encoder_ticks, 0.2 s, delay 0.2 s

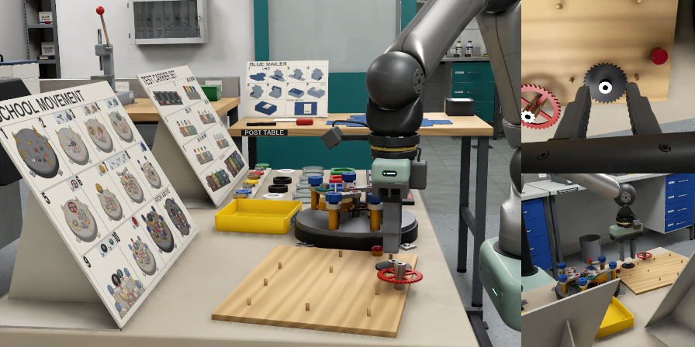R joints -40 22 16 99 -7 61 67, 345 400 48, 0 0 -100, -15 -99 0, 34. Torso joints 385. Base. Camera 411 1383 337, 12 -97 -19, -99 -12 -2
1588,2293,2225,3171,1974,2738,2807,34,385,0,0,2048

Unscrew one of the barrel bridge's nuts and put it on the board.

1591,2223,2111,3151,2028,2818,3222,34,385,0,0,2048
